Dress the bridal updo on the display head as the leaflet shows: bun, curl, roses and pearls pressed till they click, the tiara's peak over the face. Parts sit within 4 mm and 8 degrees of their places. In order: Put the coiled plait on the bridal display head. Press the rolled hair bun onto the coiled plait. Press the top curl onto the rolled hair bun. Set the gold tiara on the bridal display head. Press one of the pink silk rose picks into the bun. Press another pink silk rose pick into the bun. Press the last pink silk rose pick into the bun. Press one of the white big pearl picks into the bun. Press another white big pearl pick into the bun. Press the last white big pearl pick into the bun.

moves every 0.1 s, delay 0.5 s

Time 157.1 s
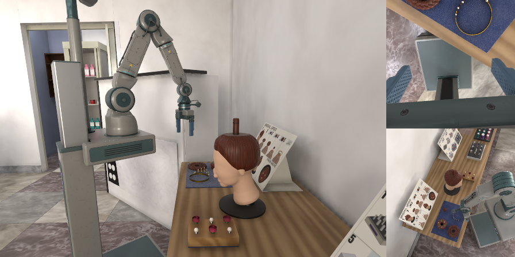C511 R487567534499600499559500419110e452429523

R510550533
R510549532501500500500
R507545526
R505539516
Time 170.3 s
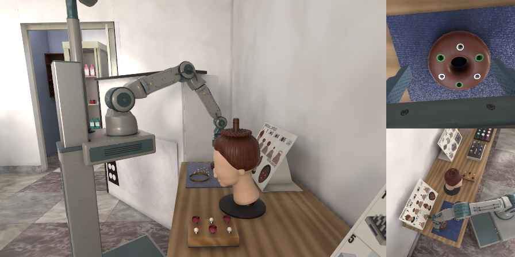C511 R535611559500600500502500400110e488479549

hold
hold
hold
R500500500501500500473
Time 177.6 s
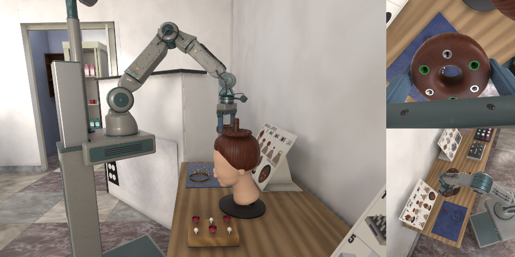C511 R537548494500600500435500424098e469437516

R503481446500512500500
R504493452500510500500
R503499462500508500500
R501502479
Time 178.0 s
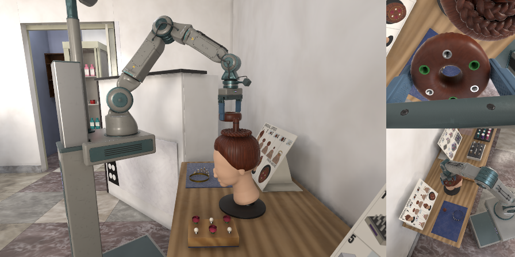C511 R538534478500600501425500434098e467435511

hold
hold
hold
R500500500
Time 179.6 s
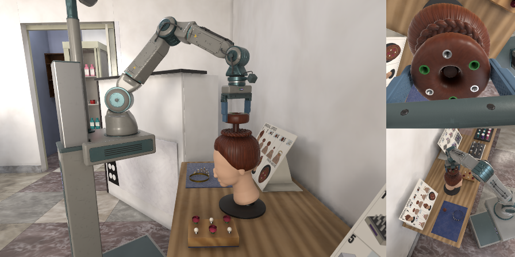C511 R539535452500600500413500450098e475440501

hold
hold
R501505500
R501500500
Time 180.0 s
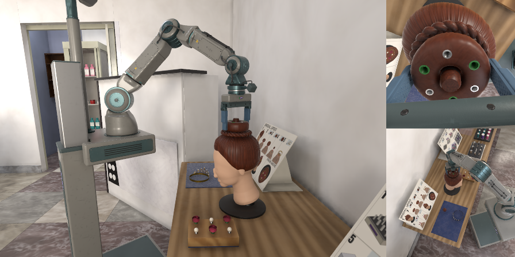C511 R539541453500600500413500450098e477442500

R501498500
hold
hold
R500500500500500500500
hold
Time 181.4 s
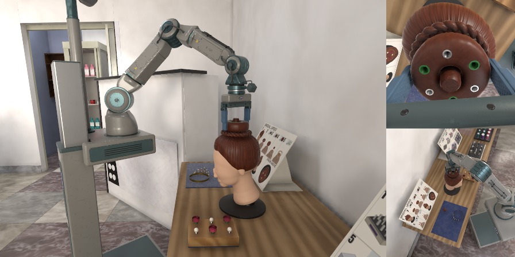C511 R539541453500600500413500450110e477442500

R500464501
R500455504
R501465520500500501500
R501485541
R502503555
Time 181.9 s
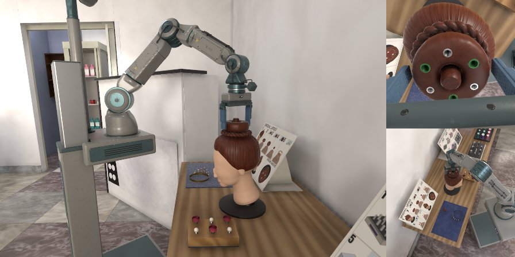C511 R539538453500600500413500450110e476440500

R502510557
R501517553
R502524551
R502531548
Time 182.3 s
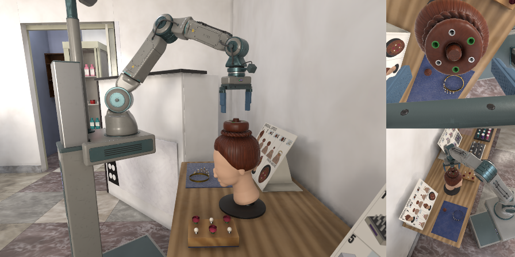C511 R539525457500600500413500450110e471437502

R502536545
R501541538
R501545534
R501549528
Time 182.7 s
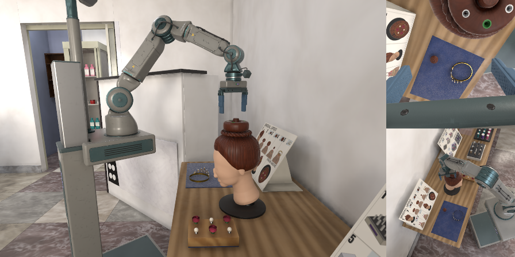C511 R541531482500600500413500450110e467435513

R501552524
R501553520
R500553518
R501553518
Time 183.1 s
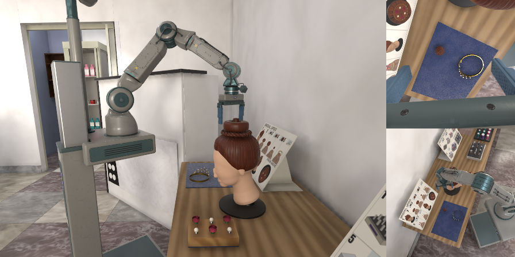C511 R541545496500600500413500450110e470439519

R501554519e521532512
R501554518e521534512
R500554518
R500553518
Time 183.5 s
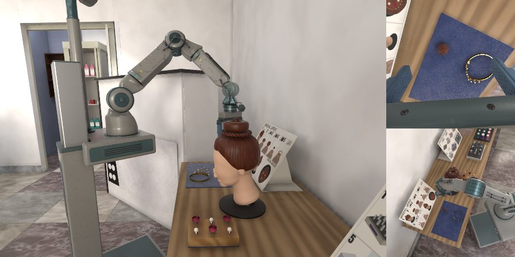C511 R542568507500600500413500450110e480450526

R501553517501501500500
R500546513
R500537507
R500521502
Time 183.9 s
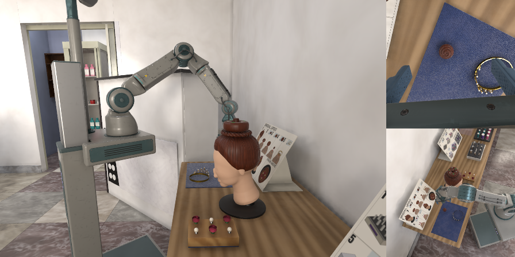C511 R542587513500600499413499450110e487460529

R500509501
hold
R500500500
hold
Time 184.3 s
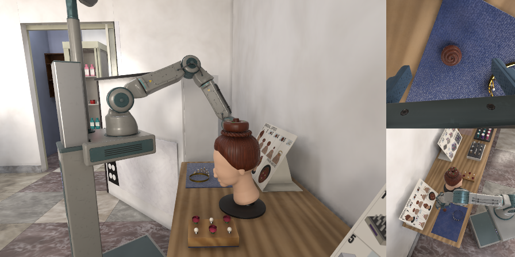C511 R543607519499600500413499450110e495475532

R499503500500500500460
R498511500500500500460
R497519500500500500463
R498522500
R499519500
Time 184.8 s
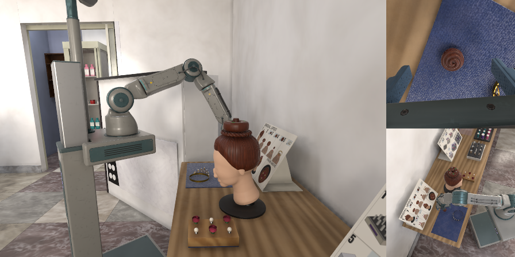C511 R543611519500600500413500450110e497479532

R500511500
hold
hold
hold
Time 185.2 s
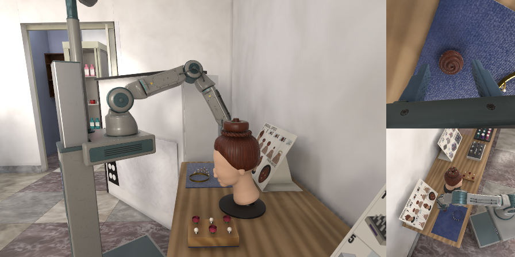C511 R542615519500600500413500450055e498482531

R500499500500500500465
hold
hold
hold
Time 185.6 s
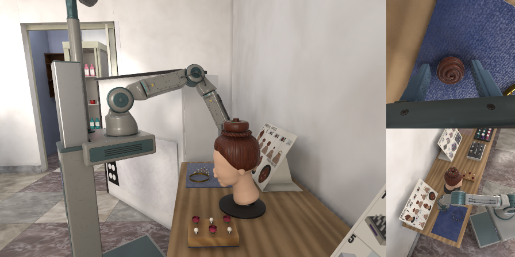C511 R542620519500600500413500450055e499486531

hold
hold
R500488500
R500474499
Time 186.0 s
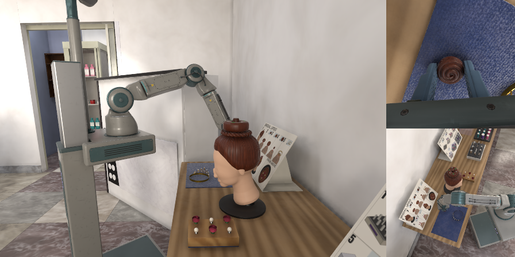C511 R542620519500600500413500450035e499486531

R500457498
R499447497
R500440497500499500500
R499439496499499500500
R500440495
R500440494
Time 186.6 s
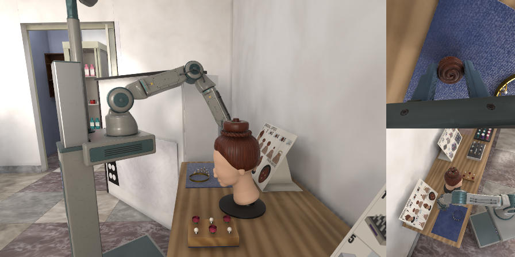C511 R542614519500600500413500450035e498482531

R500440491
R499441488
R499442484
R500443480e477474491
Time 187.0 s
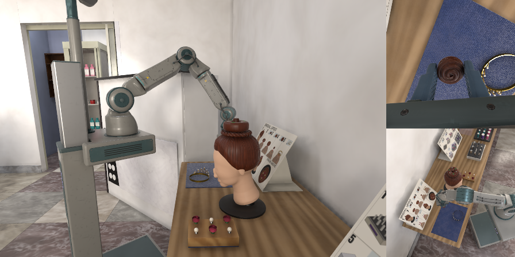C511 R542590518500600500414500450035e489465531

R500446474500499500500
R500449469
R499454462
R499458457
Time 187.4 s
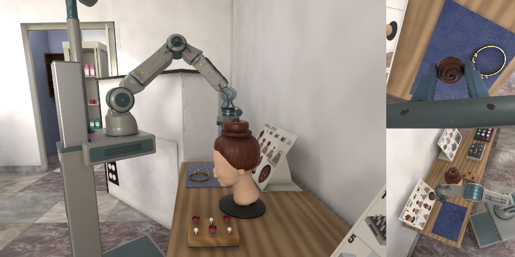C511 R541566514500600500413500450035e479450530

R499465452
R499470447
R498478444499499500500
R498483442
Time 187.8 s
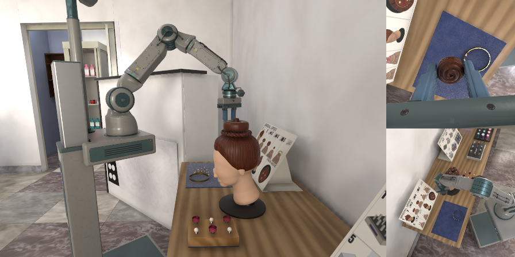C511 R541544504501600500414501449035e470440525

R498489441
R499493441
R499498450
R499500461500500500500
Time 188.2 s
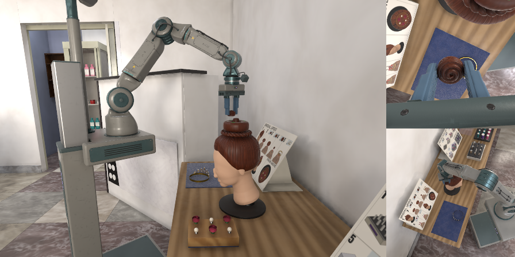C511 R540530484500600500414500449035e466435515

R500500479
R500500492
hold
hold
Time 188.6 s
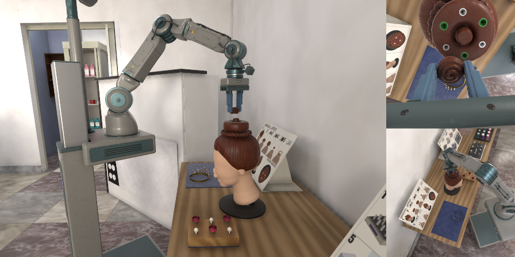C511 R539526458500600500414500448035e470436503

hold
R500505500
R500511501
R500515501
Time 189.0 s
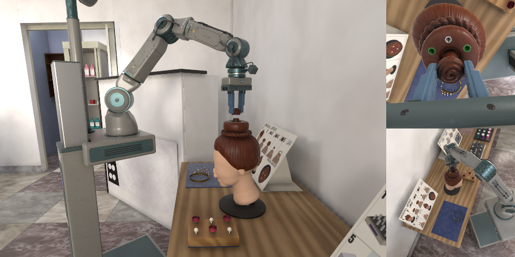C511 R539526452500600500414500448035e472437500

R500514500
R500513500
R500512501
R500508501
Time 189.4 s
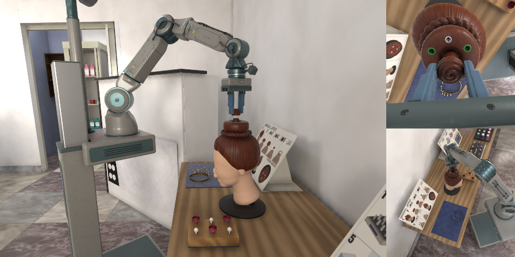C511 R539528453500600500414500448035e472437501

hold
hold
R499503501
R499499501
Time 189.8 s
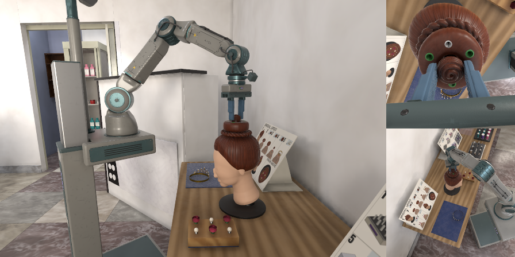C511 R539533453500600500414500448035e474439500

R499498501
hold
hold
R499499500500500500500
hold
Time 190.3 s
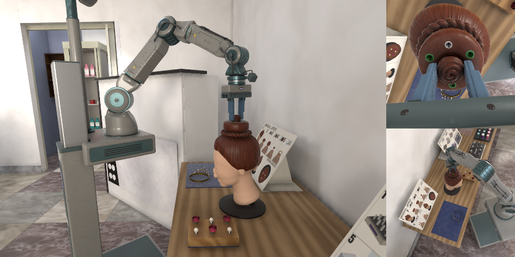C511 R539533452501600500414500449035e474439500

hold
hold
R500500500
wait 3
R500500500500500500540
R500500500500500500540
R500500500499500500540
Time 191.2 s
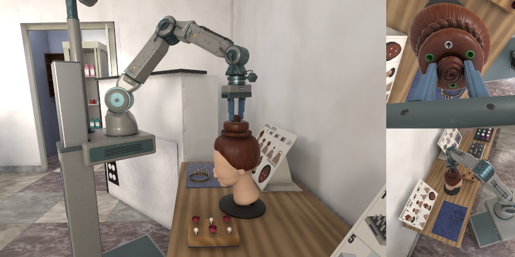C511 R539533452501600500414501449035e474439500

R500500500499500500534
hold
hold
R499497500
R499485501500500501500
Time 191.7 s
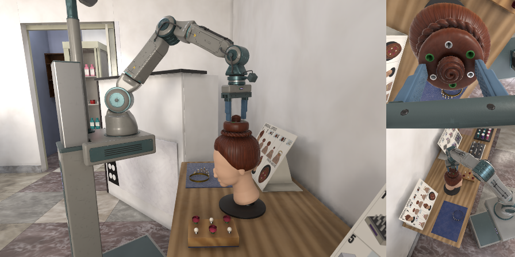C511 R539533452501600500414501449075e474439500

R498475504
R493473517500504500500
R487481531500509500500
R481495545500514501500
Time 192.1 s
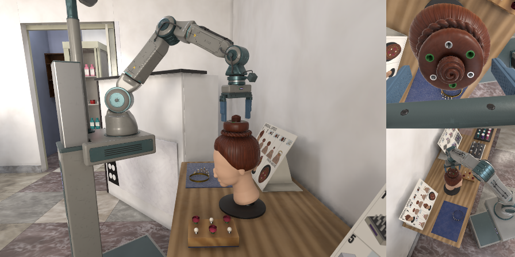C511 R539533452501600500414501449110e474439500

R479510551500517501500
R479523551500518501500
R480530548500518500500
R482536544500517500500
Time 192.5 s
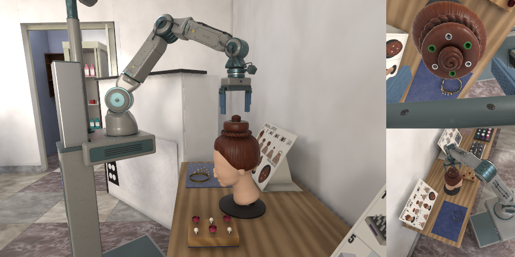C511 R538525455500600500413500450110e470436502

R484542540500517500500
R485546536500517501500
R486548534500516501500
R486549534501516500500
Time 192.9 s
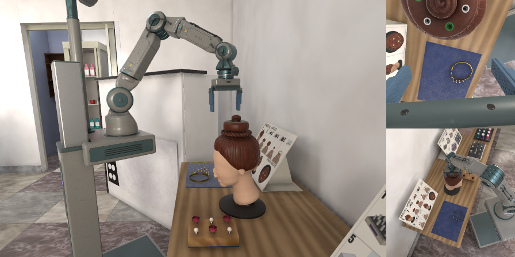C511 R530528474500600500405500470110e460431511

R486549534501516500500
R486549534500516500500
R486549533500516500500
R486549534500516500500
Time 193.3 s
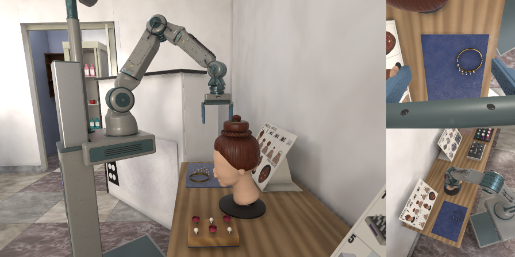C511 R524544491500600500400500494110e460432520

R486548533501516500500e517526524
R486549534501516500500e517528523
R486549534500516500500e517529520
R487549533500517500500e517530518
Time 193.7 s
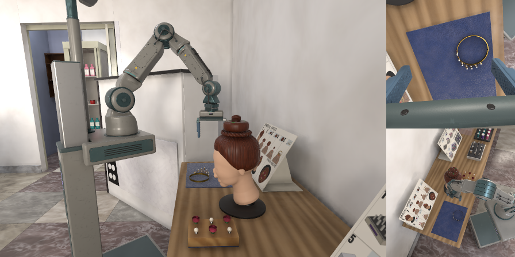C511 R519564504500600500401500517110e466439529

R488547531501515500500
R491542522501511500500
R495533512
R498518504500502500500
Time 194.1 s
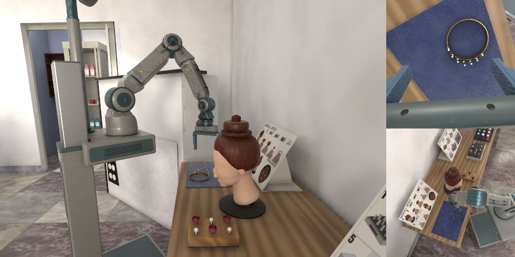C511 R512586519500600500409500541110e475452540

R500506502
hold
hold
R500501498
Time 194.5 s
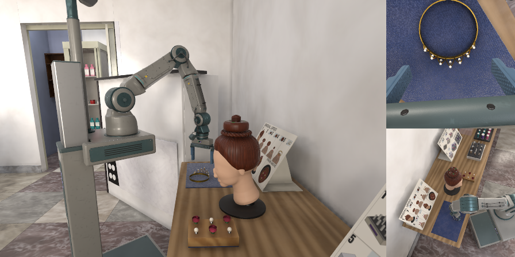C511 R508604529500600500418500557110e482464544

R499507492
R499514486501501499500
R500522488
R500526494
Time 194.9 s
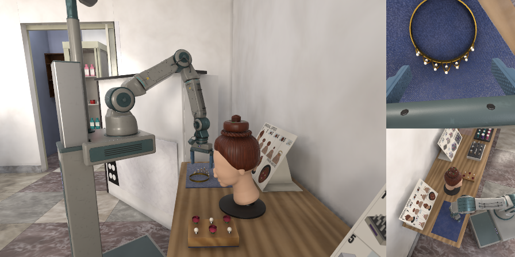C511 R508607530500600499418500558110e483465544

R498524497
R497518494e525513449
R495511489e526510427
R495505488e519508432
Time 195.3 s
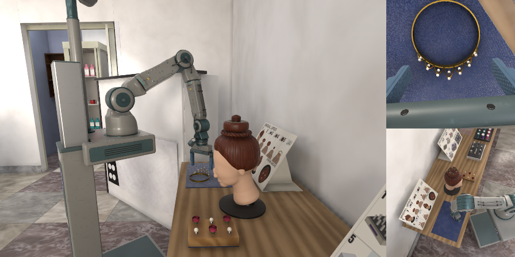C511 R508611527500600500419500558110e489468536

R496502493e509505461
Re502502487
R500500501
hold
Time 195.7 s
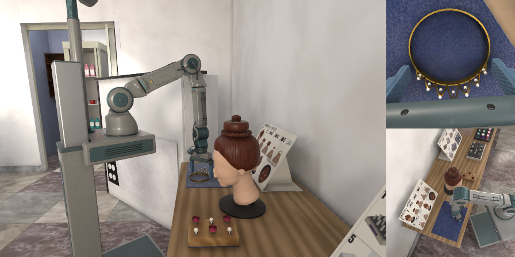C511 R506620524500600500419500558110e499474517

hold
R500500500500500500490
hold
hold
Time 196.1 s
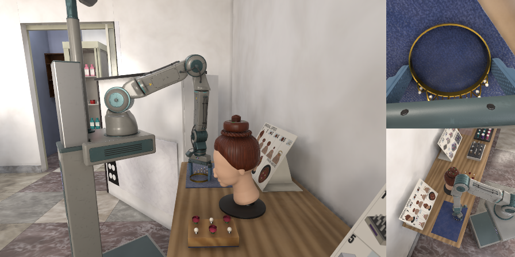C511 R505621522500600500419500558110e501476507

hold
R500500500500500500492
hold
hold
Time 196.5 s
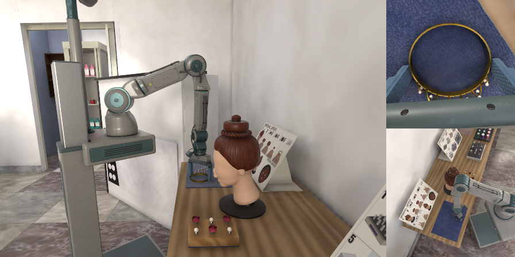C511 R505621522500600500419500558107e501475508

R499488500
R501476501500499499500e485474519
R505468503500496498500e487472491
R508469502500492499500
R510469500500490500500
R511466502500487500500
R514456505499484499500
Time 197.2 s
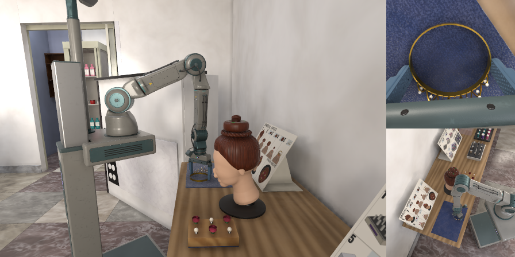C511 R505618522500600500419500558107e500474509

R517448504499481500500
R518443504500479500500
R518444504500479500500
R518446503500479499500
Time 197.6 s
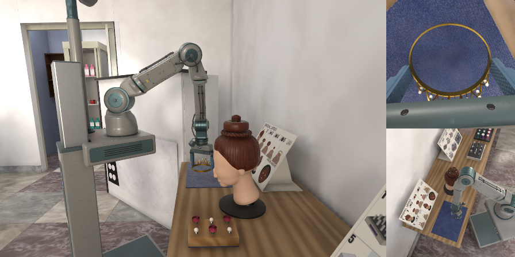C511 R508606523500600500413500549107e495464500

R517448501500479499500
R516450498499479500500
R516452496499480500500
R515455494499480500500
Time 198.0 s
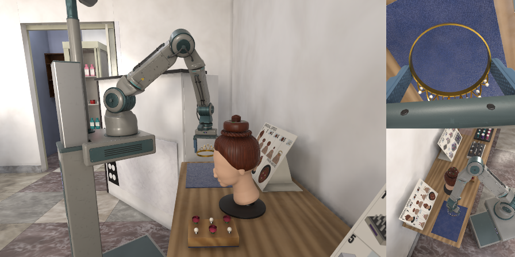C511 R514585525500600500403500524107e488455483

R515457490500479499500
R514460487500479499500
R513462484500480499500
R512465482499480500500
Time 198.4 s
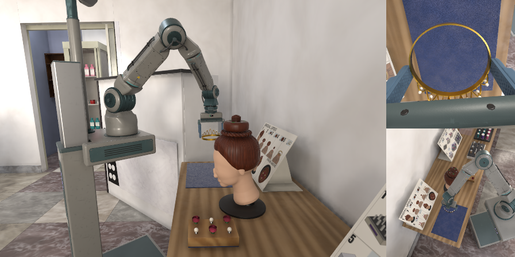C511 R520564525500600500400500495107e479448474

R511467479499479500500
R511470477499479500500
R510472474499480500500
R510474471499480500500
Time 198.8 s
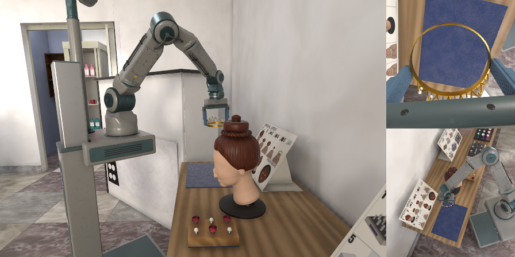C511 R526547521500600500406500467107e472445467

R509476469499480499500
R508478465499479499500
R507481463499479500500
R507484460499480500500
